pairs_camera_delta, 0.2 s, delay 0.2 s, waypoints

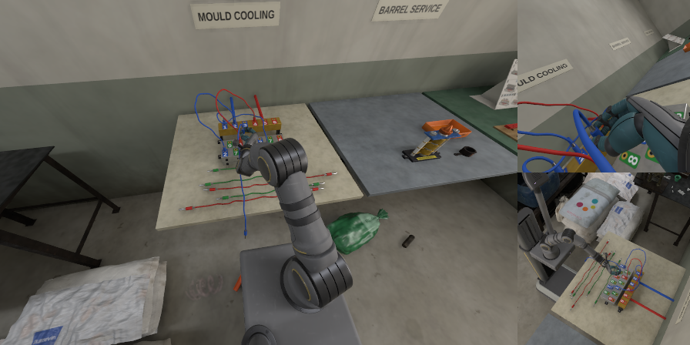R -67 -192 794, -55 -60 58, 83 -48 28, 8, tips 10 26 104, 20 46 105, 4 47 105. Base. Head -9 52. Camera 675, 0 -62 -78

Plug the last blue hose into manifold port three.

position x=-4 y=-50 z=+44 rotation rx=+0.0 ry=+0.1 rz=-0.3 grip=-8 thumb thumb_x=+5 thumb_y=+24 thumb_z=-10 index index_x=-3 index_y=-11 index_z=-5 middle middle_x=+1 middle_y=-10 middle_z=-6 | base forward=+0 left=+0 turn_left=+0.0 | head pan=-0.3 tilt=-0.4
